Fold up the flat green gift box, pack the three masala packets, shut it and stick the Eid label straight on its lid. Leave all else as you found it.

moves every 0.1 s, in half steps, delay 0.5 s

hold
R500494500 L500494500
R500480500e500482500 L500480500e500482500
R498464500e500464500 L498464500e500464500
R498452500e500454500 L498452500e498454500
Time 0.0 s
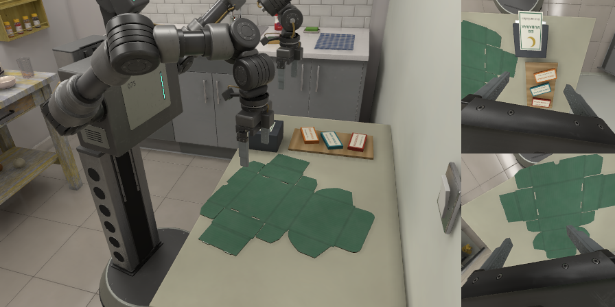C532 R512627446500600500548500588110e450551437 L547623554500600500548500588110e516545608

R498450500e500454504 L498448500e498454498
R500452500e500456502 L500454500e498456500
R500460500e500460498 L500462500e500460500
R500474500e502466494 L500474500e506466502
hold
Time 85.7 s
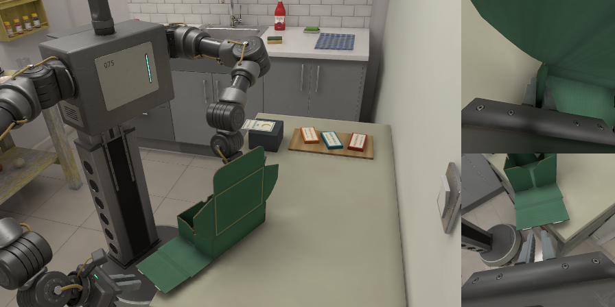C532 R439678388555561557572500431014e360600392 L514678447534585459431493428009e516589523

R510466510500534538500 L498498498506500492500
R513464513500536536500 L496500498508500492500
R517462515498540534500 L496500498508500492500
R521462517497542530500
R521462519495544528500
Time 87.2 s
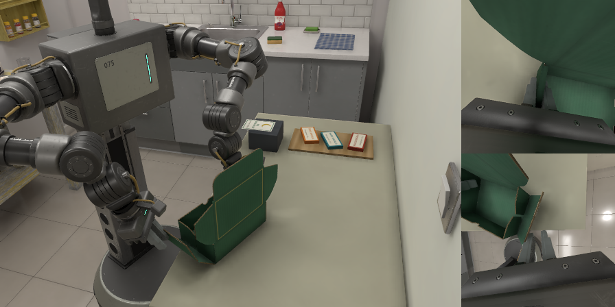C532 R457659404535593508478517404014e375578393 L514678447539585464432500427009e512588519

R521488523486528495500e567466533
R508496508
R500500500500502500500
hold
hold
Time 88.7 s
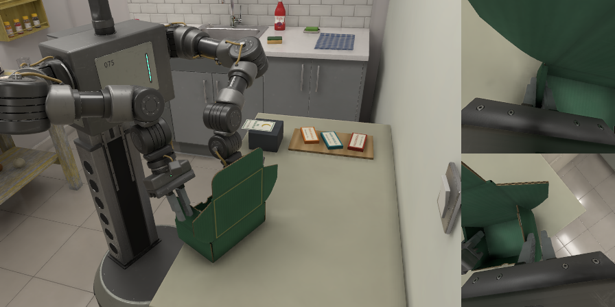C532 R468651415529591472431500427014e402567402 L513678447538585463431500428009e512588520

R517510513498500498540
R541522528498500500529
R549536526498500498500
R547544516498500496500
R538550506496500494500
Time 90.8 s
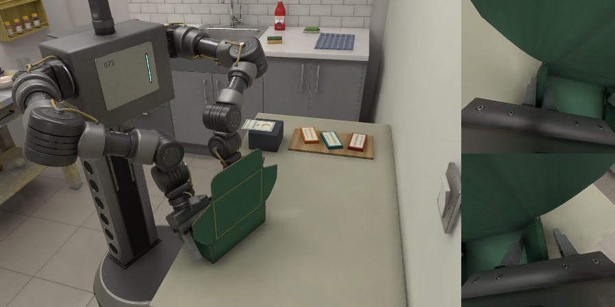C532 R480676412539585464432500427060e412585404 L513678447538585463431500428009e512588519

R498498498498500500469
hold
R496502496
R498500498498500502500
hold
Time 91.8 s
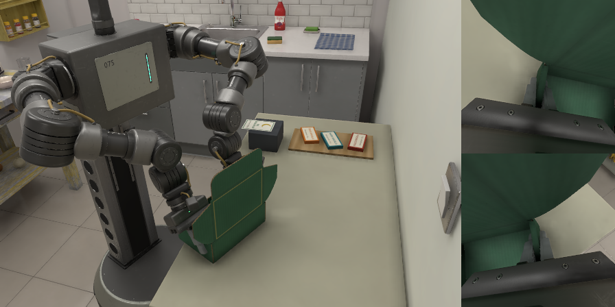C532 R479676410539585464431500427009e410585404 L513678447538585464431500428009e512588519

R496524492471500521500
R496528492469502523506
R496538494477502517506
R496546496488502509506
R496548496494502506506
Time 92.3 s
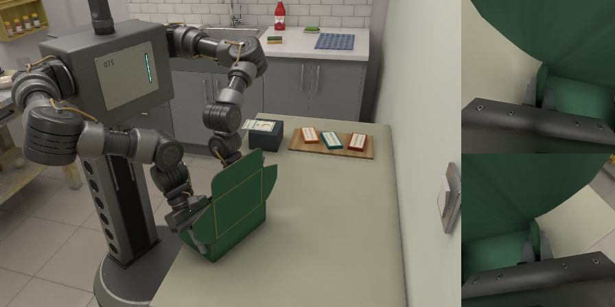C532 R479676411537584461432495427010e414585406 L514678447538585464431500428009e512588519

R498546498496502506506 L498498496
R498542498496502506500
R500538496494502504506 L500498496
R500536496494502502500
hold
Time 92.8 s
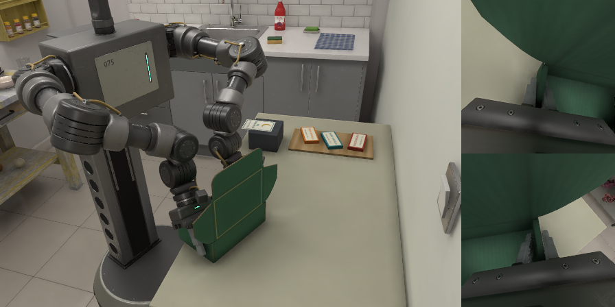C532 R479677410530581449434479428020e423585412 L514678448538585464431500427009e512588519

R500532496
R498514496496504502500 L498496496
R498496496498504504500 L498494496
R498484496 L498486496
R498476500496502504500 L498476500
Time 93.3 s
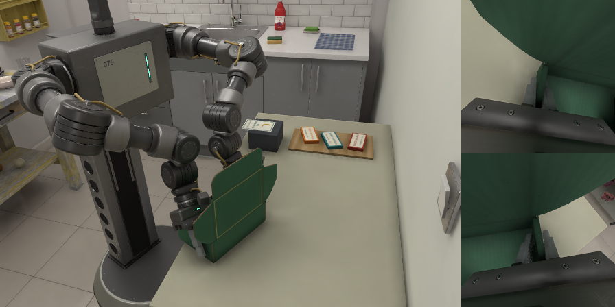C532 R479678410527582450435478428020e423586412 L513678448538585464431500427009e512588519

R498482502
R498494500 L498492502
hold
hold
B504500505
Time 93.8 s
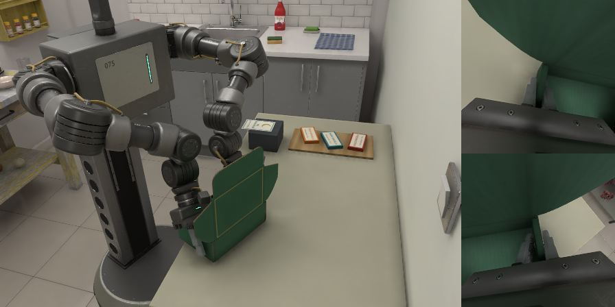C532 R479675410526583450434478429020e423583412 L514676447538585463431500428009e513587520

B516500517
B531501533
R510508498 L510504500 B544502547
B549502552
B548502550
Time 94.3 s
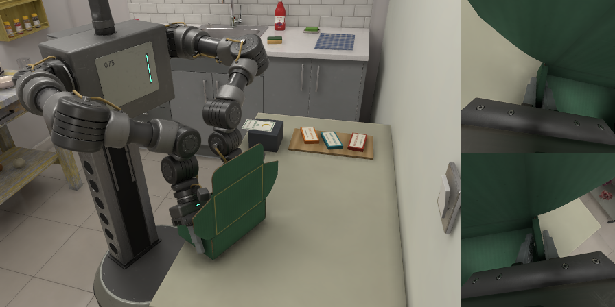C532 R479674410526583450434478428020e424583412 L514675447538585463431500427009e513586520

R498500500 B538502540
B524501526
hold
R486494499 L484490501
hold
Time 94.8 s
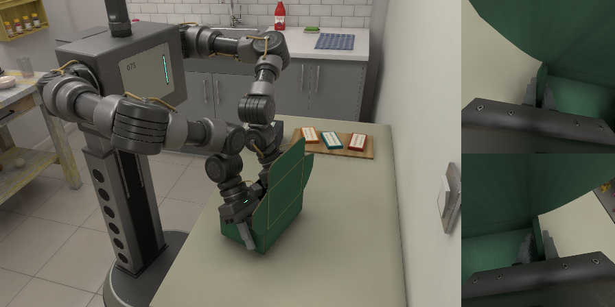C532 R519675413533583455446478419020e463583406 L548676455543585470443499418009e534586528

R494498498
hold
L508506498
hold
hold
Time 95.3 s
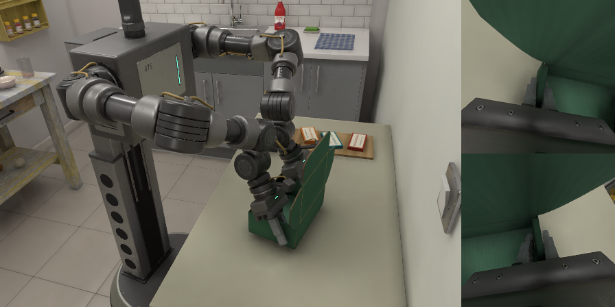C532 R528674415536583456450478416020e474583406 L555674459545585472447500415009e540586530

hold
hold
R519502523498498502500 L515500527
R534502546 L530500553502498500500
R541500562494496502500 L535498570502498500500
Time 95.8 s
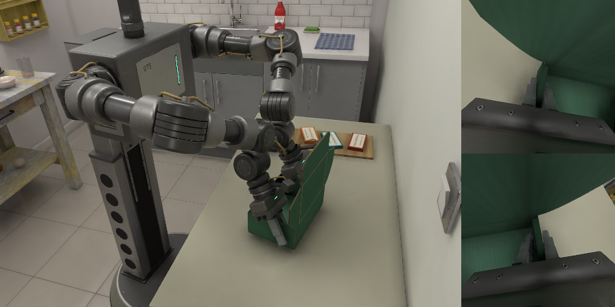C532 R529674415535583456450478416020e474583406 L555675459545585472447500415009e540586530

R541500566494496502500e547496572 L533498572500496500500
R539500562496496502500e545486576 L531498569
R539500560496496502500e541492576 L531498565502496502500
R539500558496496500500e533502568 L531498565
R539502560496496500500 L531500565502496502500
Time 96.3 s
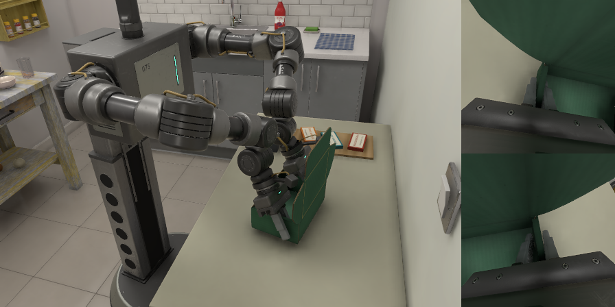C532 R535675424536583457451478416020e479584413 L560675468546585473449500414009e544585538

R537506558496496500500 L529506565502496502500
R532512551496496500500 L525510557
R519514529 L514512535502498500500
R506514506 L504512510e500500502
hold
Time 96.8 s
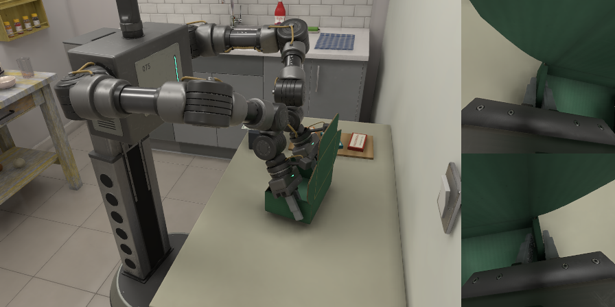C532 R545675440537583459455477414020e488583430 L569675486547585474452500412009e551584555

R498504494 L498500498
hold
hold
R500500498494500500510 L500500502500500502523
R500500496496500500506
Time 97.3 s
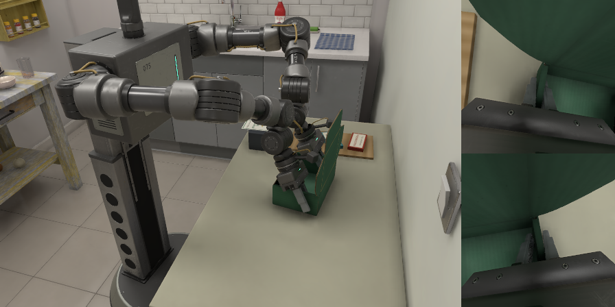C532 R550678448538583460457477413020e491586437 L573678493547585475454500411009e553585561

hold
hold
hold
hold
hold
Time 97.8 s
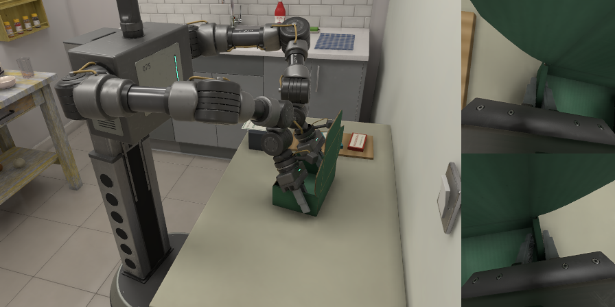C532 R550678447538583459457477413029e491586437 L573678494547585475454499411023e553585562

hold
R498500498 L498500498
R498500498 L498500498
L498500498
hold
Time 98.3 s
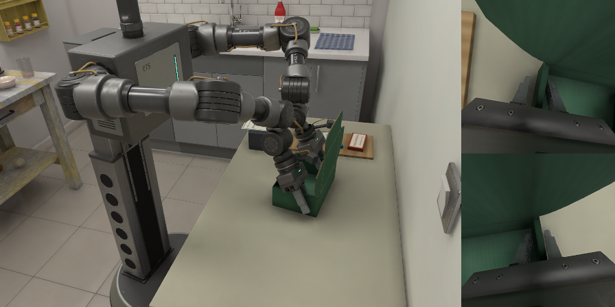C532 R550678447538583458457476413026e492586438 L573678494547585475454500411032e553585561

hold
R486464509514502501504 L484462507504500504536
R471426521530502501500 L469426515506498510500
R463408522538502502500 L463406516506498510500
R459412516536502504500 L465410522507498512500
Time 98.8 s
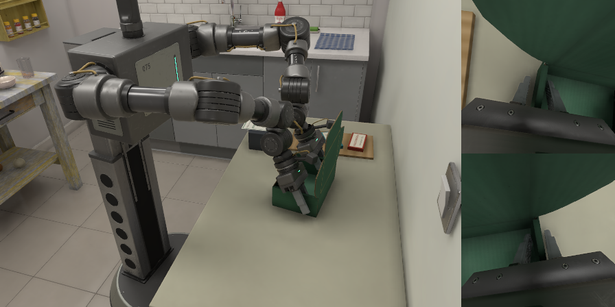C532 R550678447538583458457476413026e491586438 L573678493547585475454500411032e553585561

R461438486524496509500 L490442552509498516500
R460464452511490515500 L518474581509500520500e505470576
R461478436505486516500 L534490594511504521500
R457480432503484518500e452476444 L538490594511510519500
R453480432501486516500e454476452 L540492580513524517500
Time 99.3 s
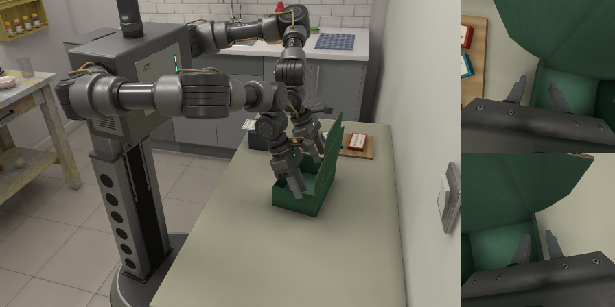C532 R543661451537591478455497411030e484574423 L566660497540589480455500411060e552572564

R455480434501486514500e456482456 L549494566513540513500
R474486459502492510500e473488475 L560498553516558509500
L570502543516572507500
R502500500500500502500 L574504537516580507500
L572506535514582505500
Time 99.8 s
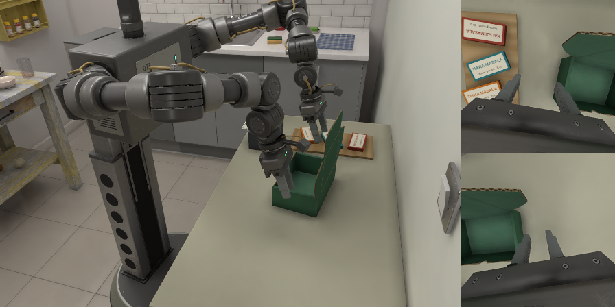C532 R531653435525596487467496406030e471567406 L574656519523596487447501415068e552567585

L571502533512582503500e504508462
R498500498 L571502533514584503500e504522448
L571508533514582505500e505536424
L567522533514578505500e502544412
L551548524510558502500
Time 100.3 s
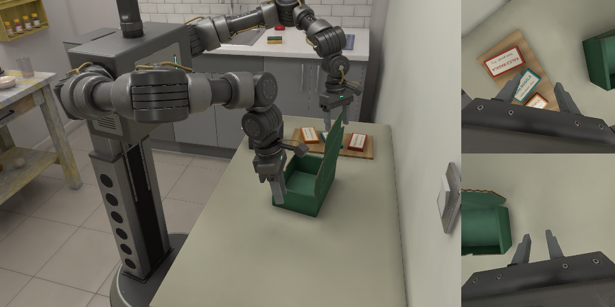C532 R528652430521597489471496404030e467566403 L592657531508599490406504465068e552566586

L533568516506538500500
L516548509504518498500
L504518504
hold
hold
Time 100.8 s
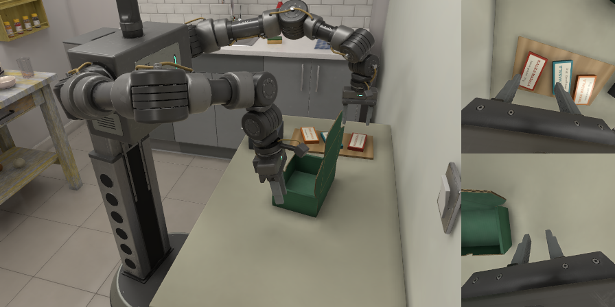C532 R528652430521597489471496404030e467566403 L609662540499600498406500533068e553576567

L500528498
L502558498
L502558498
L500540500
L500518500
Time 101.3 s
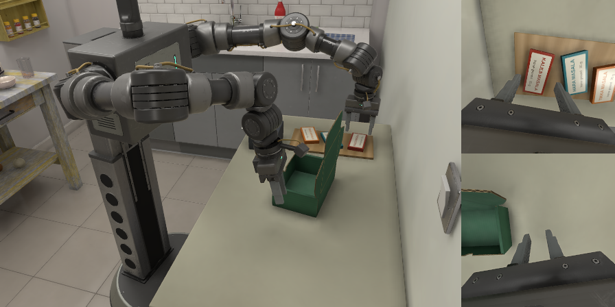C532 R528652430521597489471496404030e467566403 L611668541500600500409500541068e553582564

L498504500
hold
L500500500
L500500500500500500484
L500500500
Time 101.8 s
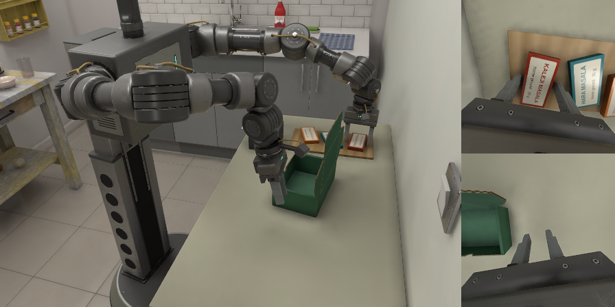C532 R528652430521597489471496404030e467566403 L611680540500600500409500541068e553590562

hold
hold
hold
hold
L500454500500500500497
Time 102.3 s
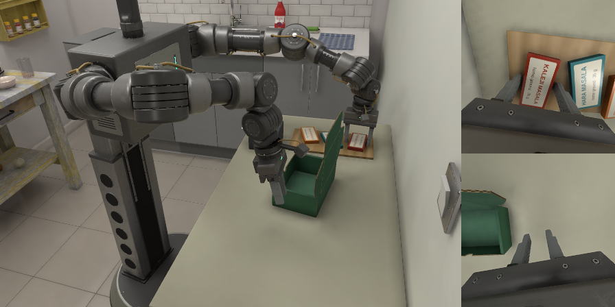C532 R528652430521597489471496404030e467566403 L611680540500600500409500541057e553590562

L498410500
L490390496
L472402489
L445436476
L418472462500502502500
L404492458
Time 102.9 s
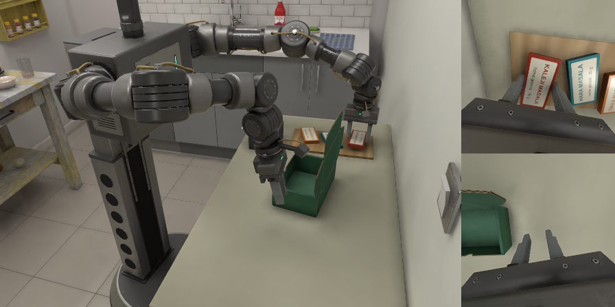C532 R528652430521597489471496404030e467566403 L611671540500600500409500541054e553583563

L400494453500502500500
L402496452500502500500
L404498446500502502500
L413498436500502502500
L419500426500502502500
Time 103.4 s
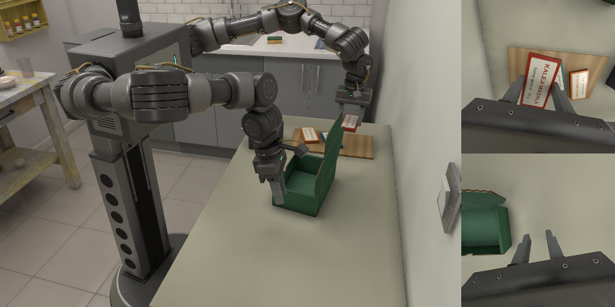C532 R528652430521597489471496404030e467566403 L595656533500600500409500542054e552567574

L432502417500504502500
L442502409
L450504404
L454504402
L457504398498502500500
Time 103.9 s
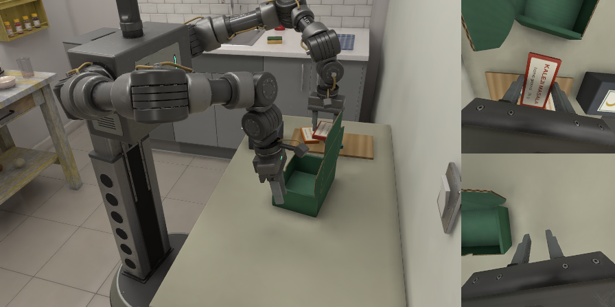C532 R528652430521597489471496404030e467566403 L570655517500600500410500544054e551565571

L458508400
L464524414
L471536429500500500500
L484528459
L495510488
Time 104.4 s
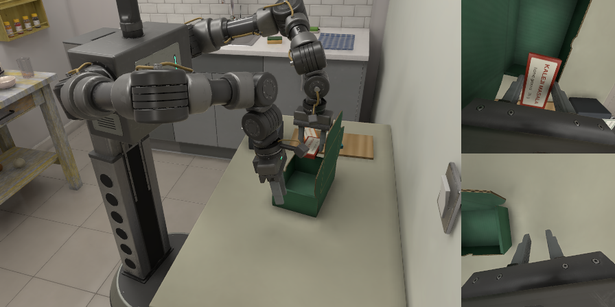C532 R528652430521597489471496404030e467566403 L557656491500600500411500545054e546567548

hold
hold
hold
hold
L500534500
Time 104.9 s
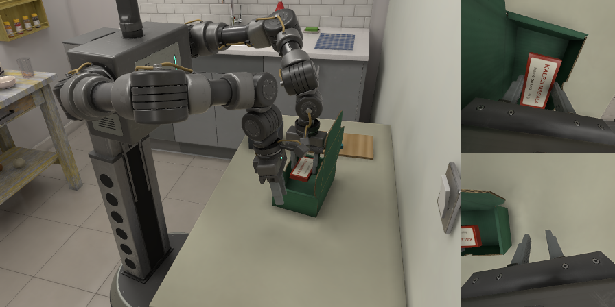C532 R528652430521597489471496404030e467566403 L550662476500600500411499545054e539572533

L500568500
L500580502
L500570500
L498550500
L498526500
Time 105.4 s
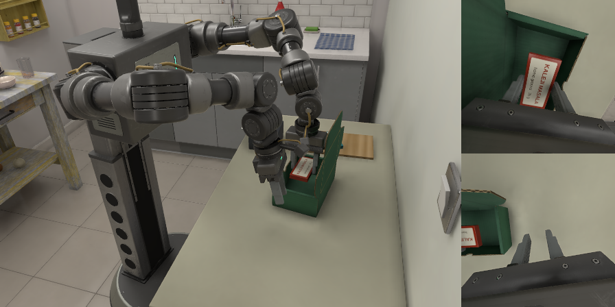C532 R528652430521597489471496404030e467566403 L550665476500600500411500545054e540574533

L500510500
hold
L500500500
hold
L500498500500500500510
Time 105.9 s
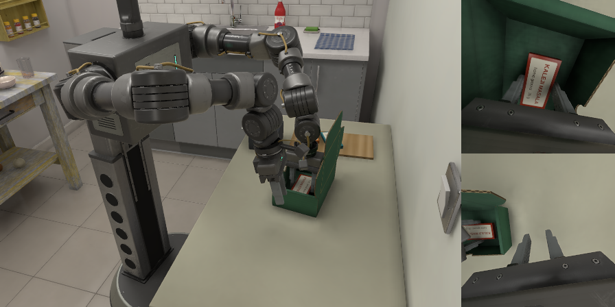C532 R528652430521597489471496404030e467566403 L550681476500600500411500545054e540585531

hold
hold
hold
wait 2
L498458502500500500504
L498414504
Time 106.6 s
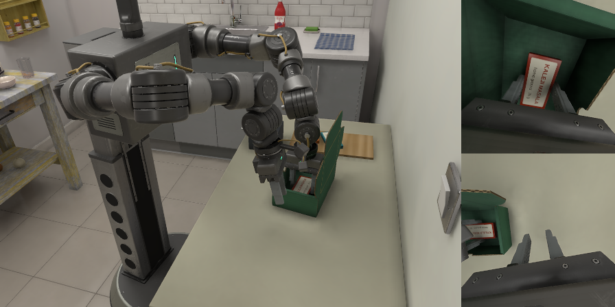C532 R528652430521597489471496404030e467566403 L550681476500600500411500545063e540585531

L498394508
L501402518
L516430547500498500500
L533462576
L540484592500498502500
L536494598500496502500
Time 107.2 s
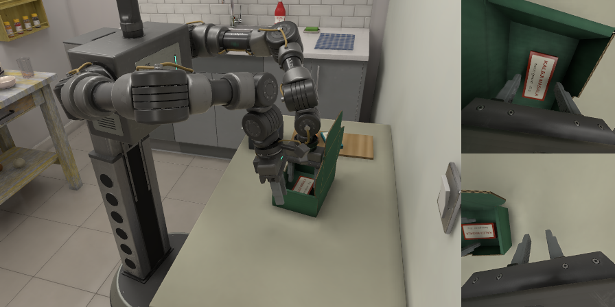C532 R528652430521597489471496404030e467566403 L550669476500600500411500546068e540575534

L520498599500492500500e526486593
L502496600502486500500
L482496599502482500500
L470498599500478500500
L476500599500476500500
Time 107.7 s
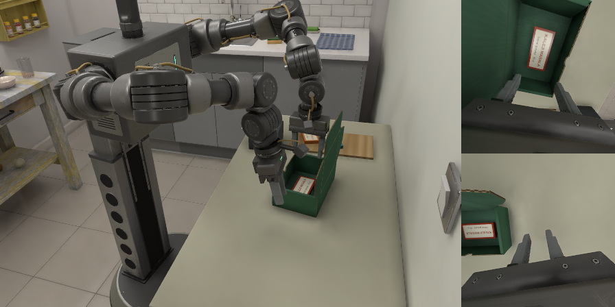C532 R528652430521597489471496404030e467566403 L557656493500600500410500544068e548567554

L492502600502476502500e500490592
L516504599502478502500e492484586
L534504596500480502500e490494590
L542504594500482500500e488504586
L546506592502484500500
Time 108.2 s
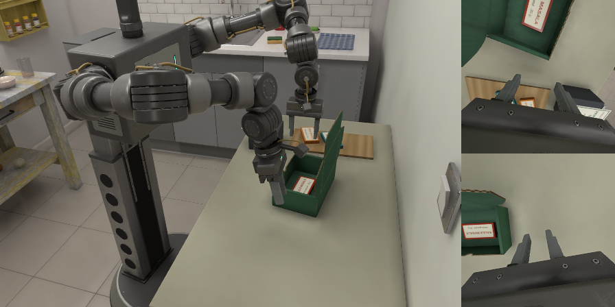C532 R528652430521597489471496404030e467566403 L554656520500600499404501529068e552565580

L548510592502484500500
L544518586500486500500
L531546563500490500500
L518570537502494500500
L509552516502496500500
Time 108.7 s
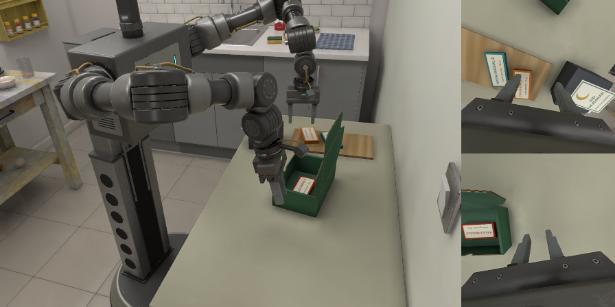C532 R528652430521597489471496404030e467566403 L561657546500600500401500511068e549564604

hold
L498500498
hold
hold
hold
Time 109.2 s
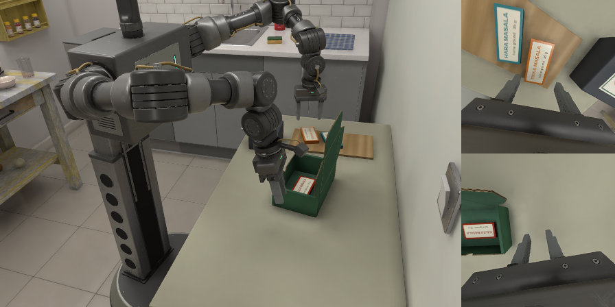C532 R528652430521597489471496404030e467566403 L569668563499600501400499501068e548573613

hold
L502498500
hold
hold
hold
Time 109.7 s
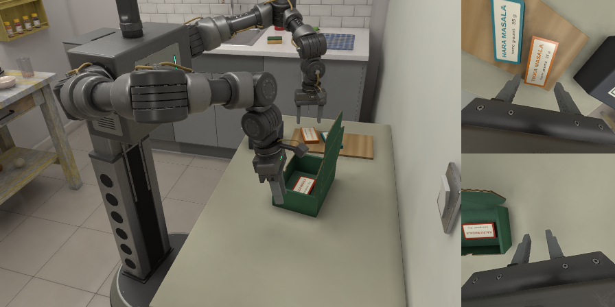C532 R528652430521597489471496404030e467566403 L569669563499600500400499500068e548573614

L500530498
L500556496
L500558498
L500540498
L500520500
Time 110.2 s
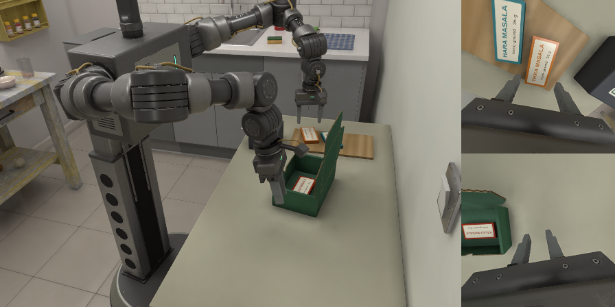C532 R528652430521597489471496404030e467566403 L570668563499600500400499500068e548573614

hold
hold
hold
L500500500500502500484
hold
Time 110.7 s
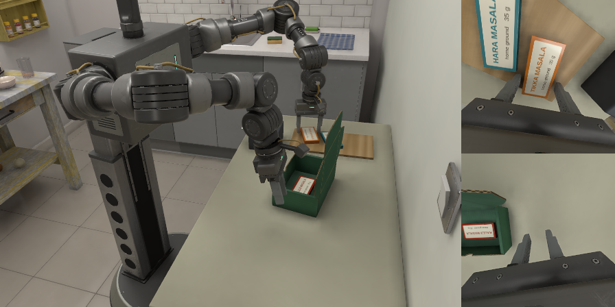C532 R528652430521597489471496404030e467566403 L570680563499600501400499500068e550580611

L498498500500500500500
hold
hold
L500500500500500500497
hold
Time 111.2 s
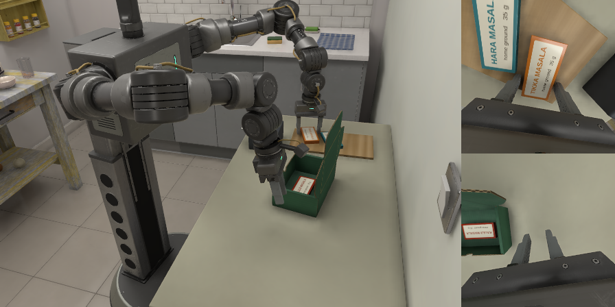C532 R528652430521597489471496404030e467566403 L570680563499600500400499501057e550580611

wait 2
L500456500
L500412498
L498394492
L491404484500502500500
L476436455500508500500
L461470424500514500500
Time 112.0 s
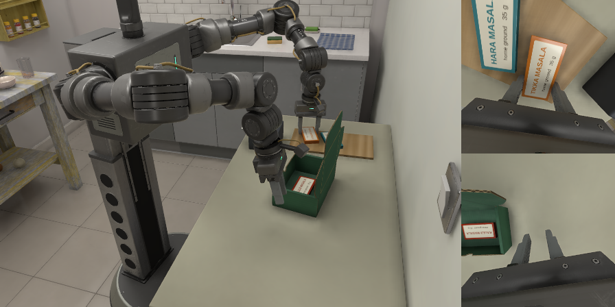C532 R528652430521597489471496404030e467566403 L570679563499600501400499501054e550578612

L454490408500516500500e515480425
L452496406500516500500e514482419
L454496408500516500500
L456496406500518500500
L472498403500520500500
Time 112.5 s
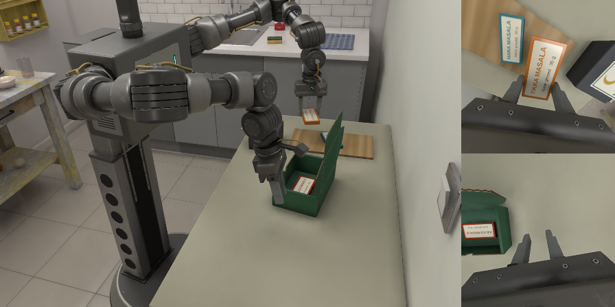C532 R528651430521597489471496404030e467566403 L566657556500600500400500505054e549567608

L492498400498522500500
L514500401498524500500
L528502403500524500500
L528502401500522500500
L516502401498518500500
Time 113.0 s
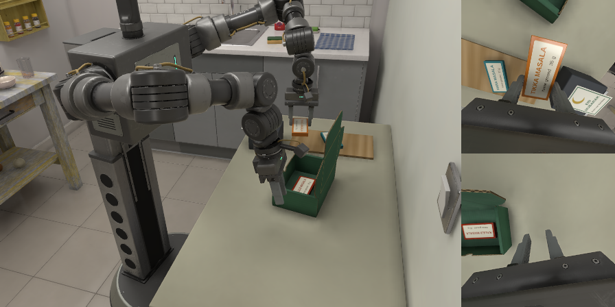C532 R528652430521597489471496404030e467566403 L555656531500600501402500521054e551564584

L494504400498512500500
L478508405500506498500
L472524415500504498500
L473536433
L486526463
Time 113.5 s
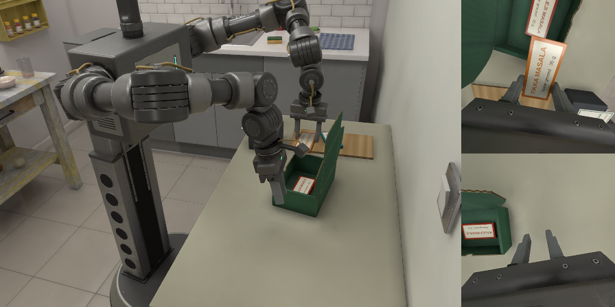C532 R528652430521597489471496404030e467566403 L559656504499600501409499541054e548565557

L496510490
hold
hold
hold
hold
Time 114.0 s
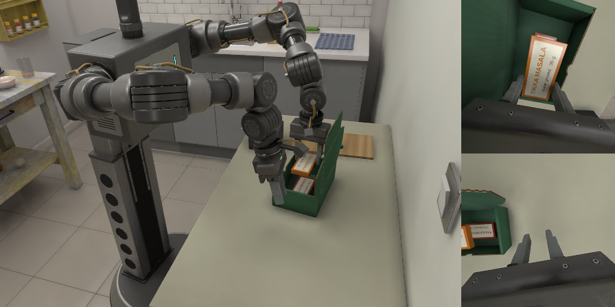C532 R528652430521597489471496404030e467566403 L553662481500600501411499545054e542571538

L500544500
L498584502
L498580502
L500550500
L500522500
